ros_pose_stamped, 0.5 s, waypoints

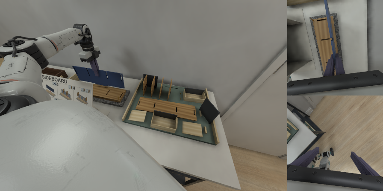R 330 -380 1121, 0 0 -100, -42 -91 0, 128. L 362 708 962, 0 0 -100, 88 47 0, 6. Base. Head 43 45. Camera 130 56 1364, 52 48 -71, 68 -73 0
right_pose: {position: {x: 0.3298, y: -0.3801, z: 1.1208}, orientation: {x: -0.976, y: 0.217, z: 0.000, w: 0.000}}
right_gripper: {position: 0.1280}
left_pose: {position: {x: 0.3623, y: 0.7077, z: 0.9617}, orientation: {x: -0.515, y: -0.857, z: -0.001, w: 0.002}}
left_gripper: {position: 0.0057}
base: {forward: 0.0000, left: 0.0000, turn_left: 0.000}
head: {pan: 0.751, tilt: 0.784}

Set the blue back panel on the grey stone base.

right_pose: {position: {x: 0.3297, y: -0.3802, z: 1.1208}, orientation: {x: -0.976, y: 0.217, z: 0.000, w: 0.000}}
left_pose: {position: {x: 0.3622, y: 0.7080, z: 0.9367}, orientation: {x: -0.515, y: -0.857, z: 0.001, w: -0.002}}
left_gripper: {position: 0.0000}
head: {pan: 0.749, tilt: 0.784}
